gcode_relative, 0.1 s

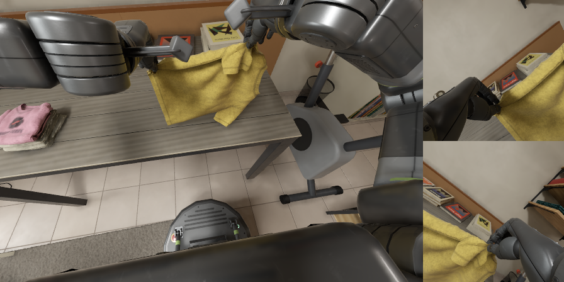R 504 -189 1062, 46 -1 -89, 89 0 46, 0, tips 16 43 125, 22 54 127, 3 49 126, -13 47 122, -28 49 110. L 506 56 1027, 46 0 -89, -89 1 -46, 0, tips 17 -40 125, 21 -55 127, 5 -49 125, -13 -47 122, -28 -49 109. Base. Head -9 52. Camera 147 -40 1246, 47 -7 -88, -15 -99 0

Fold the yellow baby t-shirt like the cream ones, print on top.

T1 G91 G1 X9.3 Y0.0 Z-8.5 A-0.1 B0.8 C0.0 S0.0
T2 G91 G1 X10.3 Y-0.3 Z-8.2 A-0.1 B0.8 C0.0 S0.0
